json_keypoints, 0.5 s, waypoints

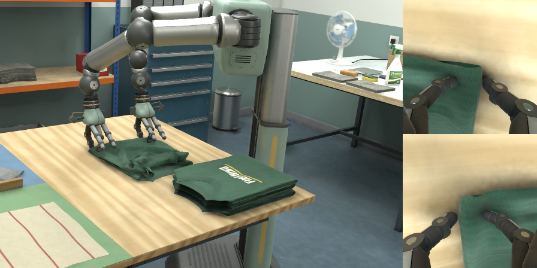R 391 19 23, -11 16 -98, -54 82 19, 35, tips 0 -27 145, 23 103 129, 0 25 147, -23 103 129. L 578 138 23, -11 16 -98, 54 -82 -20, 34, tips 0 27 145, 23 -103 129, 0 -24 146, -23 -103 129. Base. Camera 434 2036 733, -13 -94 -32, -99 11 8
{"right": {"points": [404.1, 0.1, 140.8, 405.7, -3.4, 17.8, 376.5, 41.5, 28.2], "thumb": [0.0, -26.9, 144.9], "index": [23.0, 102.6, 129.2], "middle": [0.0, 25.4, 146.6], "ring": [-23.0, 102.7, 128.9]}, "left": {"points": [591.5, 118.1, 140.9, 592.7, 115.7, 17.9, 563.6, 159.6, 28.6], "thumb": [0.0, 26.9, 144.9], "index": [23.0, -102.6, 128.9], "middle": [0.0, -24.5, 146.5], "ring": [-23.0, -102.5, 129.2]}, "base": [0.0, 0.0, 0.000]}

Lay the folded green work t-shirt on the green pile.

{"right": {"points": [401.5, 4.7, 139.3, 396.9, 9.8, 17.9, 376.6, 41.1, 26.0], "thumb": [0.0, -18.1, 144.8], "index": [23.0, 103.0, 129.1], "middle": [0.0, 16.4, 146.5], "ring": [-23.0, 102.6, 128.7]}, "left": {"points": [587.9, 121.1, 139.0, 580.6, 132.5, 19.0, 565.6, 155.2, 25.3], "thumb": [0.0, 18.4, 145.0], "index": [23.0, -102.1, 128.7], "middle": [0.0, -15.6, 146.6], "ring": [-23.0, -102.5, 129.3]}}
